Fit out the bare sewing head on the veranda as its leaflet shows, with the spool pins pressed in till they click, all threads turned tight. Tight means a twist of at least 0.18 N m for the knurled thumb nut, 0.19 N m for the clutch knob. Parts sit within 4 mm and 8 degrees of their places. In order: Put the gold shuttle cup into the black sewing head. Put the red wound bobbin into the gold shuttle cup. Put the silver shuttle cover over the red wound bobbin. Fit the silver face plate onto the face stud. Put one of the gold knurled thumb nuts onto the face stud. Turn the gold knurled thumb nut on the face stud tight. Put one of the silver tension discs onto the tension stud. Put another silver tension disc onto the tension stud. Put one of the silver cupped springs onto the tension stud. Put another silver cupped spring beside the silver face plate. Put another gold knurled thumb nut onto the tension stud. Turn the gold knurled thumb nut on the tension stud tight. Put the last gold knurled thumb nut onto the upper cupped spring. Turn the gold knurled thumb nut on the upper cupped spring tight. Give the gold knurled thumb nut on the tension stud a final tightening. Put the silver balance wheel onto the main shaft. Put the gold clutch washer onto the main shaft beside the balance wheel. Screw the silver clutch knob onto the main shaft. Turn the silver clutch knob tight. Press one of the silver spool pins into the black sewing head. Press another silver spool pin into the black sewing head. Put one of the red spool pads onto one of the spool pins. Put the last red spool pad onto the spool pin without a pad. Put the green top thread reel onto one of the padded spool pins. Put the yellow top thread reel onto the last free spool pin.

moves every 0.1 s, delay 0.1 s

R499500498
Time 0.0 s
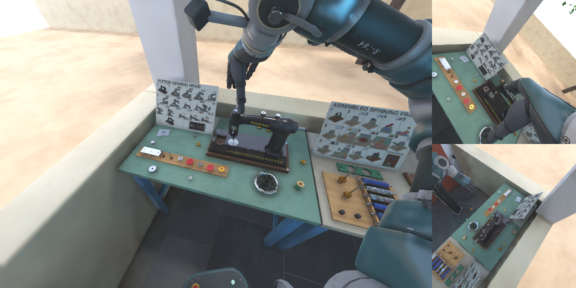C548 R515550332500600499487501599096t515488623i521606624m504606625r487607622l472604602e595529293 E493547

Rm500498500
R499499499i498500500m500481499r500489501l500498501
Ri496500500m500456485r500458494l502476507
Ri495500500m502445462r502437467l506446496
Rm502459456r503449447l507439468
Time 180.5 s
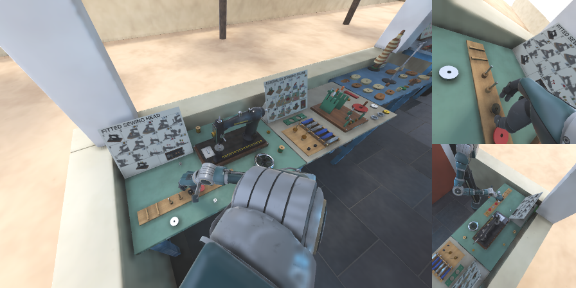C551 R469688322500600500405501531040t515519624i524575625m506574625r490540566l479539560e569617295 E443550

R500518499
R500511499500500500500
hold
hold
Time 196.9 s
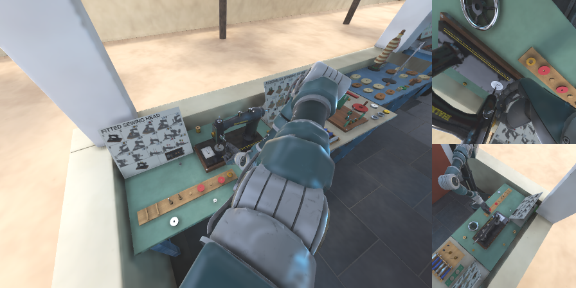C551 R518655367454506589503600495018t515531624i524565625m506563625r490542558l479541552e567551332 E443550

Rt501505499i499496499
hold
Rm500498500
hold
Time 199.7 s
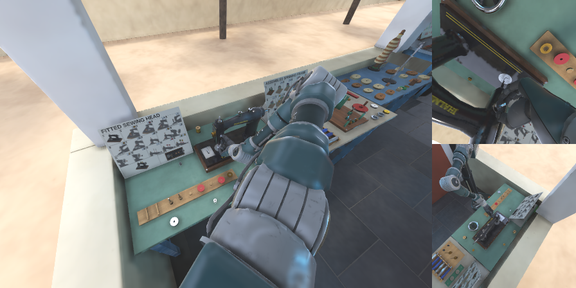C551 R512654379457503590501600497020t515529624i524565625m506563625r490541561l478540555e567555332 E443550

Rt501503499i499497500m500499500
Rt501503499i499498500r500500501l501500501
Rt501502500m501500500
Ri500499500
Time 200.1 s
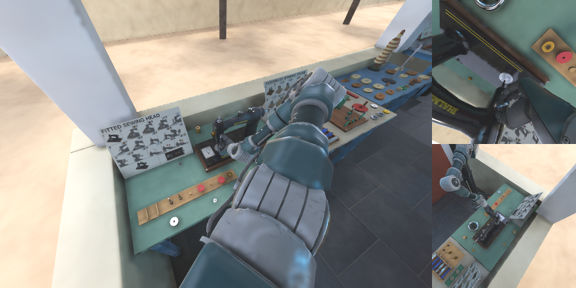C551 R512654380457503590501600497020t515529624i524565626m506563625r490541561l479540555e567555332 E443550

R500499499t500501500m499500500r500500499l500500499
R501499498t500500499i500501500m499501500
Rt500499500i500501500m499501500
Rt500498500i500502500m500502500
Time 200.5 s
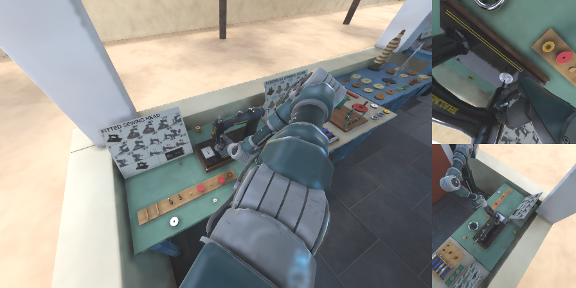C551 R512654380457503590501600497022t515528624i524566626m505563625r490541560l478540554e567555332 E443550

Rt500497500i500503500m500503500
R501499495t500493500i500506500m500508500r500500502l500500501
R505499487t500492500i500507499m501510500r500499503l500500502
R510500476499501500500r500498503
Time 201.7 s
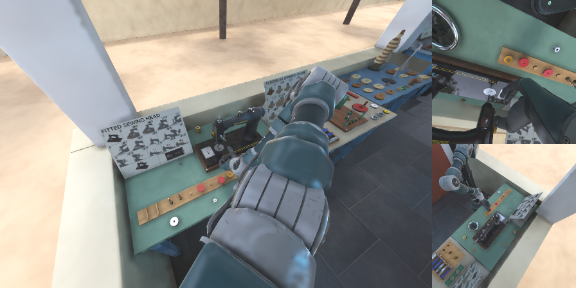C551 R517658355485521597475594475042t515518624i524575625m506575625r490540566l478540559e567555332 E443550

R489507484484520514500
R490507484484520514500
R490506483484520514500
R490506483484520514500
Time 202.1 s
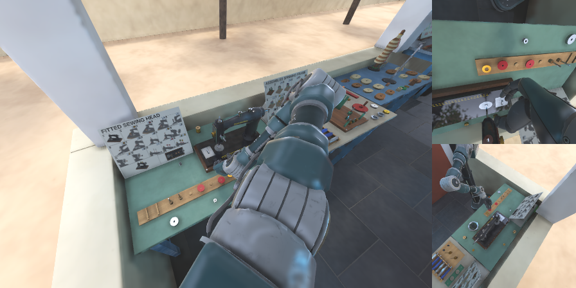C551 R514662349507543590448579467042t515518624i524575625m506575625r490540566l479539559e567556332 E443550

R491507482484519514500
R491507481485519514500
R491506481485520514500
R491506480484520514500
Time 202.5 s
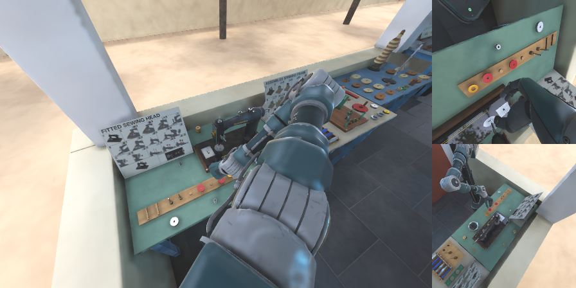C551 R510666341520564574425559469042t515518624i524575625m506575625r490540566l479539559e567556332 E443550

R492506479484520514500
R493507478484520514500
R493507478484520514500
R494508477484519514500
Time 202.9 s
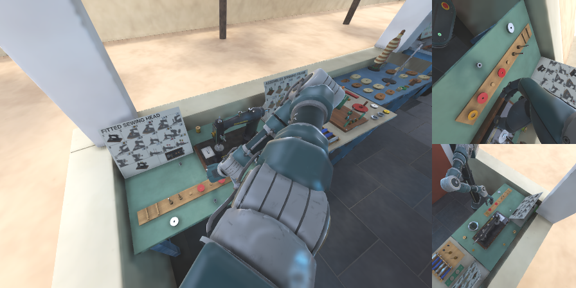C551 R507669333524581553410539481042t515518624i524575625m506575625r490540566l479539559e567556332 E443550

R494508477484520514500
R494510477484520514500
R494512477485520514500
R494516477485520514500
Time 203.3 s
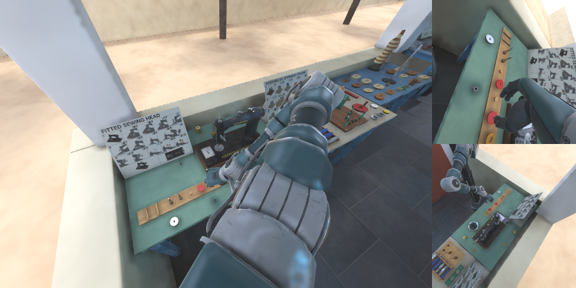C551 R505673323518595527402518502042t515518624i524575625m506575625r490540566l479539559e567558332 E443550

R495520478485519513500
R496523481487516511500
R497524487492510508500
R498521492496506504500
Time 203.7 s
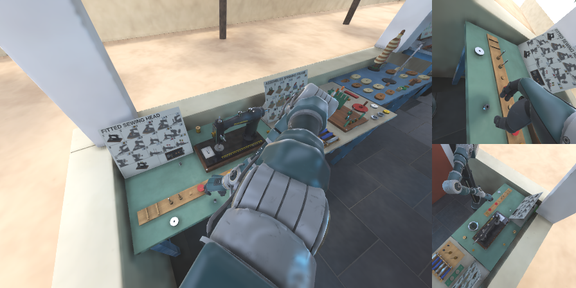C551 R502683312503600502404502527042t515518624i524575625m506575625r490540566l479539559e568569330 E443550

R499512496
hold
R499500499500500500500
hold
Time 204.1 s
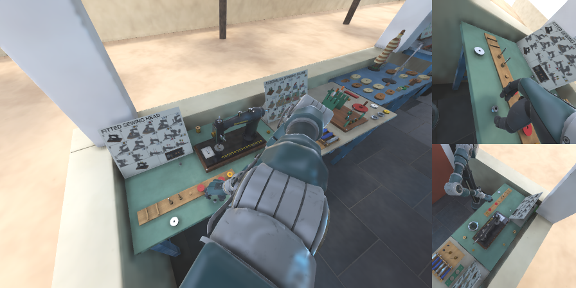C551 R502687311501600500405501530042t515518624i524575625m506575625r490540566l479539559e568572329 E443550

hold
hold
hold
R499499500
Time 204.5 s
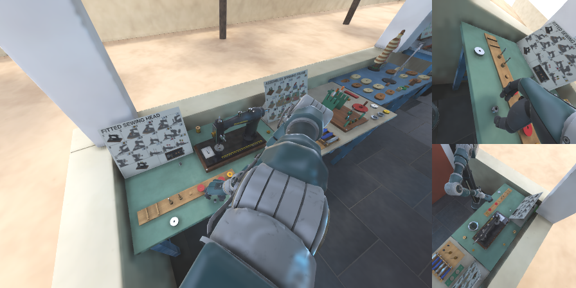C551 R502687311501600499405501530042t515518624i524575625m506575625r490540566l479539559e568572329 E443550

hold
R499500500
hold
hold
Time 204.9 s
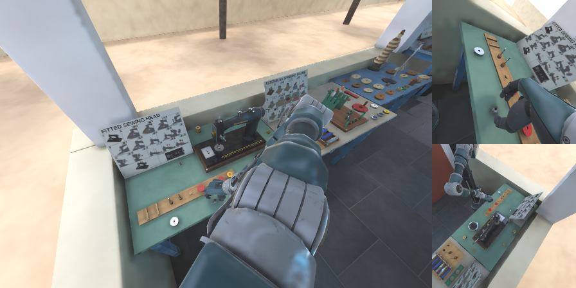C551 R502687311501600499405501530042t515518624i524575625m506575625r490540566l479539559e568572329 E443550

hold
hold
hold
hold
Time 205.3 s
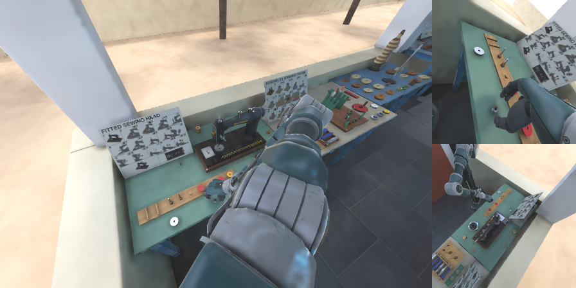C551 R502687311501600499405501530042t515518624i524575625m506575625r490540566l479539559e568572329 E443550

hold
hold
hold
hold
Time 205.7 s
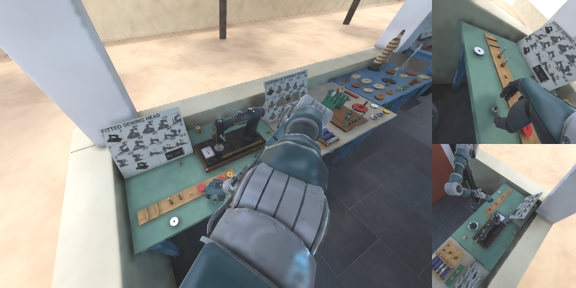C551 R502687311501600499405501530042t515518624i524575625m506575625r490540566l479539559e568572329 E443550

hold
hold
hold
hold
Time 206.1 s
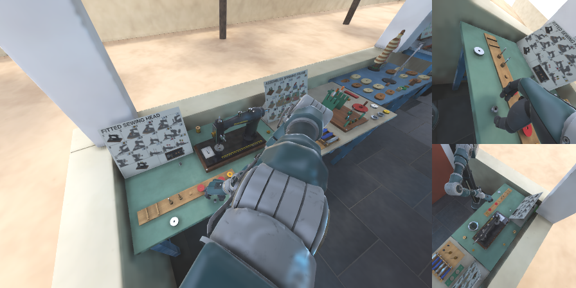C551 R502687311501600499405501530042t515518624i524575625m506575625r490540566l479539559e568572329 E443550

hold
hold
hold
hold
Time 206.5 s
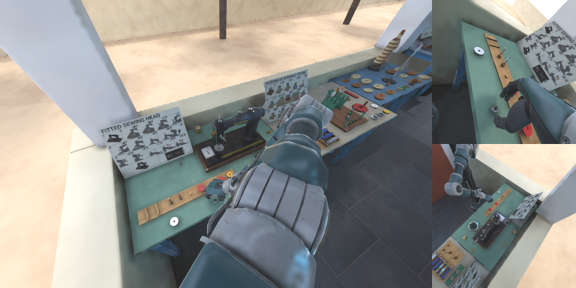C551 R502687311501600499405501530042t515518624i524575625m506575625r490540566l479539559e568572329 E443550

hold
hold
hold
hold
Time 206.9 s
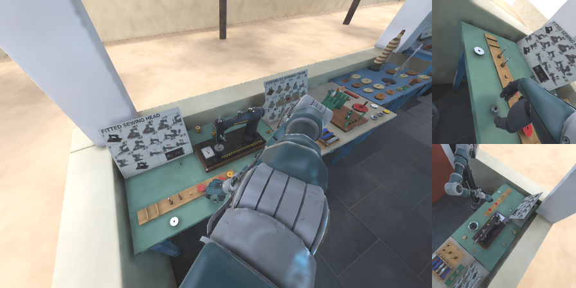C551 R502687311501600499405501530042t515518624i524575625m506575625r490540566l479539559e568572329 E443550

hold
hold
hold
hold
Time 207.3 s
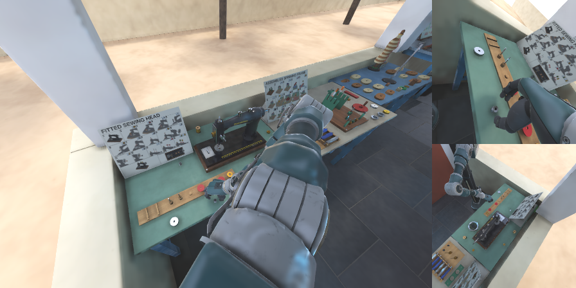C551 R502687311501600499405501530042t515518624i524575625m506575625r490540566l479539559e568572329 E443550

hold
R499508499t500505500i500495500m500495500
R500517499
R500520498t500505500i500495500m500495500
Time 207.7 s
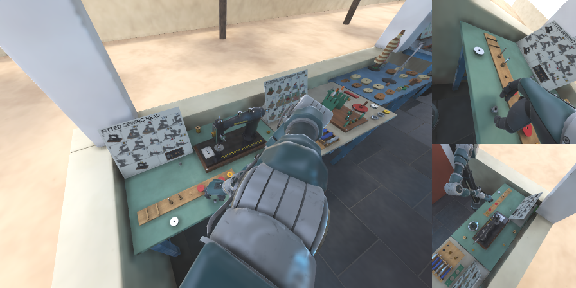C551 R502688312501600499405501530040t515519625i524574625m506574625r490540566l479539559e568573329 E443550

R500518499t500503500i500499500
R500511499t501513497i499494499m500494498r500501498l500500499
R500504499t500503500i500499500m500498500r500501500l500500501
Rt501510498i499494499m500495499r500501498l500500499
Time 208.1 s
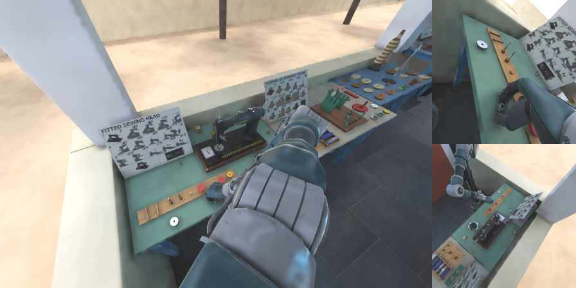C551 R502696311501600499405501530027t515526624i524569625m506568625r490540566l479539559e568580327 E443550

Rt500495501i500502501m500502501r500500501l500500501
hold
hold
hold
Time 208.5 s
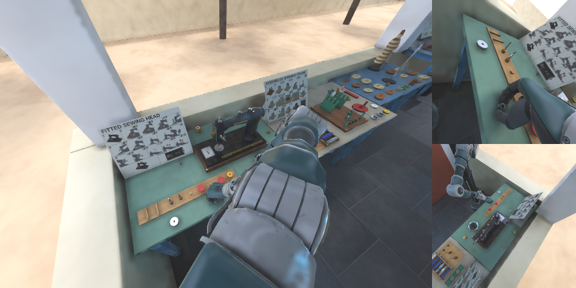C551 R502696311501600499405501530024t515528624i523568625m506567625r490540566l479539560e568580327 E443550

hold
hold
Rt500505500i500493500m500494500
Rt500510500i500489500m500489500
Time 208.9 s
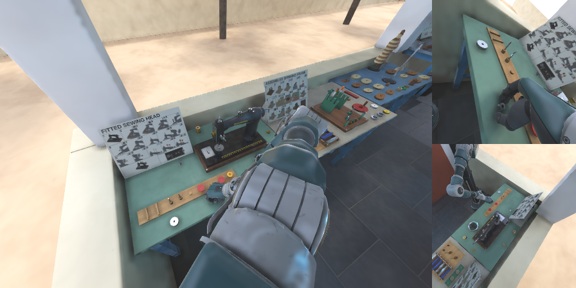C551 R502696311501600499405501530027t515526624i523568626m506568625r490540566l479539560e568580327 E443550

Rt500504499i500497499m500498499r500500499l500500499
Rt499500500i500497499m500499500r499500500l501500500
Rt500503500i500497500m500497500
Rt500502500m500496500
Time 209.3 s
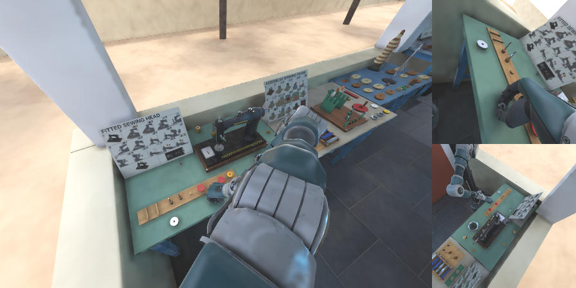C551 R502696311501600499405501530015t515532624i523562625m506562625r490540566l479539559e568580327 E443550

Rt500504500m500496500
Rt500501499i500499499m500499499r501500500
Rt500506499i500497499m500498499r501500498l500500499
Rt501510497i499495498m500496498r500500497l500500497
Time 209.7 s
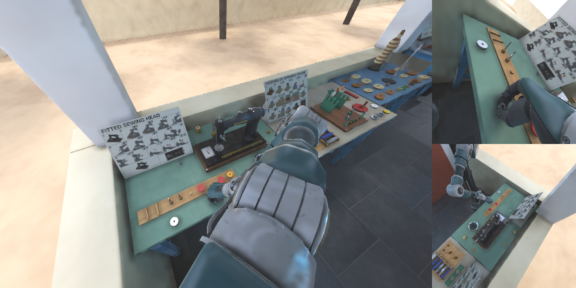C551 R502696311501600499405501530010t515533624i524558626m506559625r490540566l479539560e568580327 E443550

Rt501510497
Rt501510497i499494498m499494498r500500497l501500497
R500494500r500500497
R500484501501500501500l501501498
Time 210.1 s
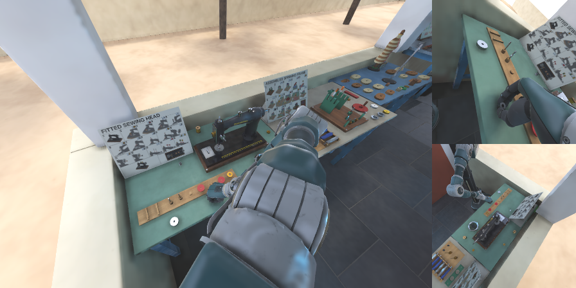C551 R502696311501600499405501530007t515536624i524558625m506558625r490540563l479539557e568580327 E443550

R502474506505499502500m500496498r500500497l500500498
R506470513511499504500
R509471522518498506500r500501497l500500498
R512475528523497508500
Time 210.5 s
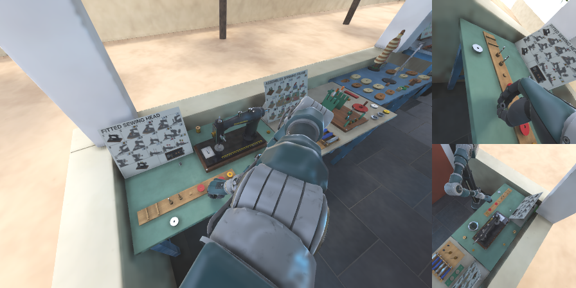C551 R503687315498600507404496529007t515535624i524557625m506557625r490540560l479540554e569572329 E443550

R513480532526496509500
R514484533527496510500r500501498l500501498
R514485532527496510500
R514485530527496509500
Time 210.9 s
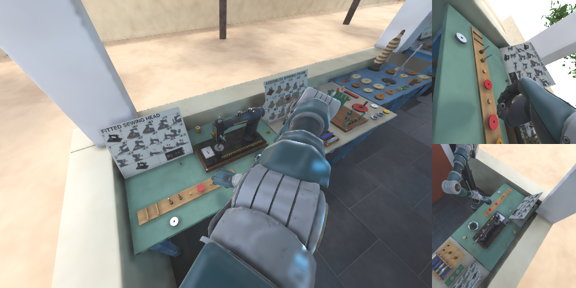C551 R508677331483588544405472518007t515535624i524557625m506557625r490541557l479540552e570567329 E443550

R514485528528496509500r499501499l500501499
R515485526528497510500
R515484525528497510500
R515483523528496509500
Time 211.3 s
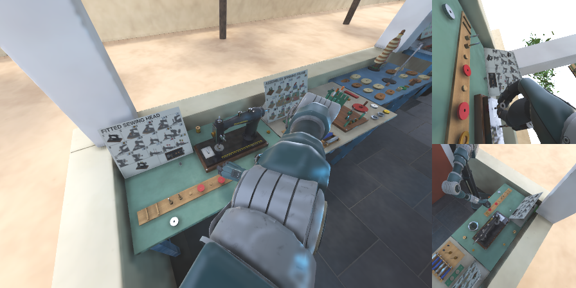C551 R513670342470566569409458501007t515535624i524557625m506557625r490542556l478542551e571570328 E443550

R514482524528496509500
R513481524527497510500
R511482527526497509500
R507484531524497508500
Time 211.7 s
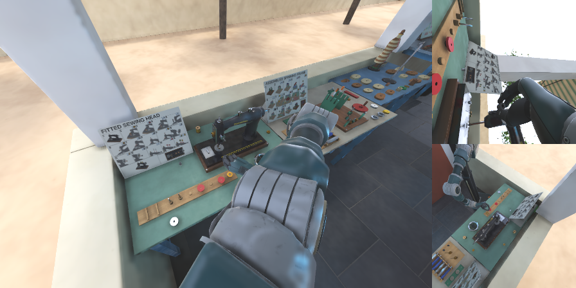C551 R518661353459530586417450478007t515535624i524557625m506557625r490542556l478542551e572577325 E443550

R501487531519498506500
R495492527511499504500
R494496518505500502500
R496498508
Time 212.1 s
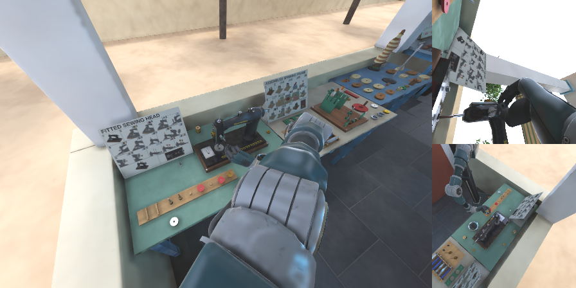C551 R519655366454502589422450461007t515535624i524557625m506557625r490542556l478542551e571583323 E443550

R499499501
hold
hold
Ri498494498m500497499r500501500
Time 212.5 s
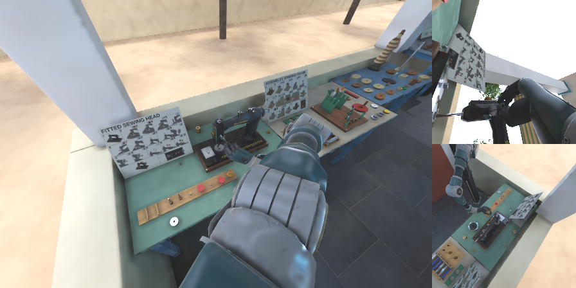C551 R518655369455501589423450461007t515535624i524557625m506557625r490542556l478542551e570584323 E443550

hold
hold
hold
hold
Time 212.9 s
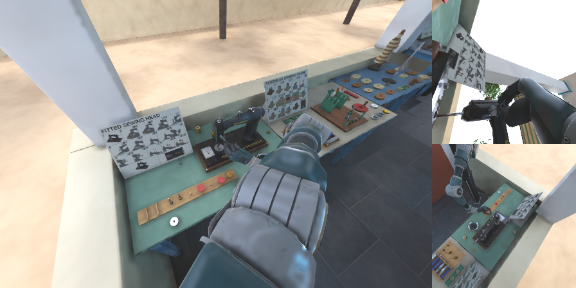C551 R518655368455501589422450461007t515535624i523557625m506557625r490543556l478542551e570584323 E443550

hold
hold
hold
hold
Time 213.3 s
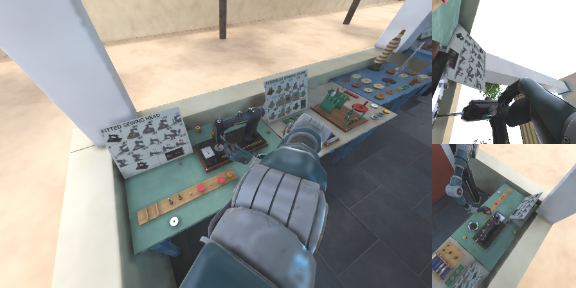C551 R518655368455501589422450461007t515535624i523557625m506557625r490543556l478542551e570584323 E443550

hold
hold
hold
hold
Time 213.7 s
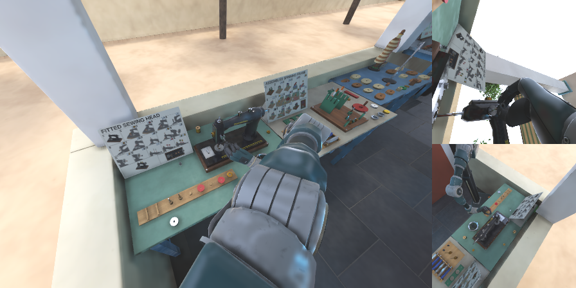C551 R518655368455501589422450461007t515535624i523557625m506557625r490543556l478542551e570584323 E443550

hold
hold
R499499501500498500500
R499499504500497500500
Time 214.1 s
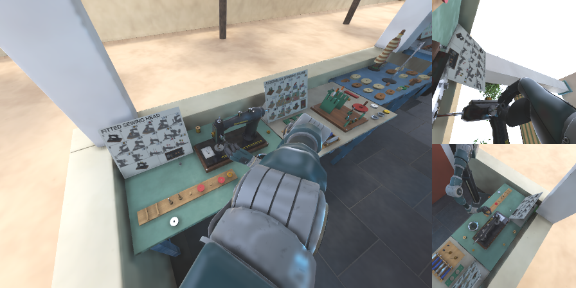C551 R518655369454501589423450461007t515535624i523557625m506557625r490543556l478542551e570584323 E443550

R499499504
R498499503500499500500
hold
R498499501
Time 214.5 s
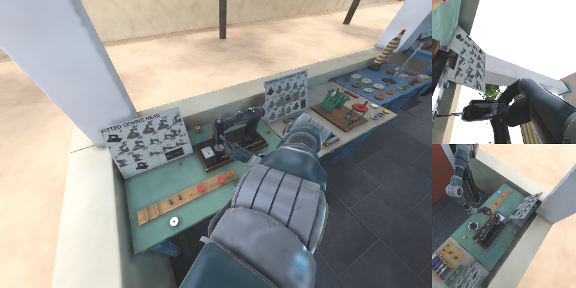C551 R518655370452501588424450459007t515535624i523557625m506557625r490543556l478542551e570584323 E443550

R498499501
R498499502
R497499504
R496500507
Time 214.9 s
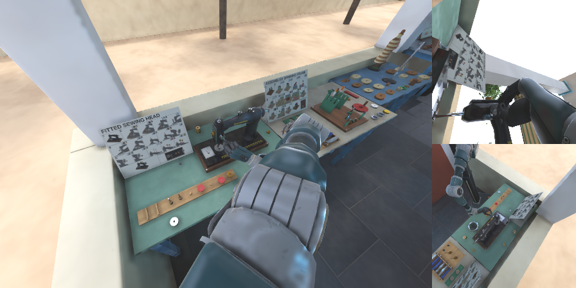C551 R517655371452501588424450459007t515535624i523557625m506557625r490543556l478542551e570584323 E443550

R494499509
R494499510
R494499510
R495499508
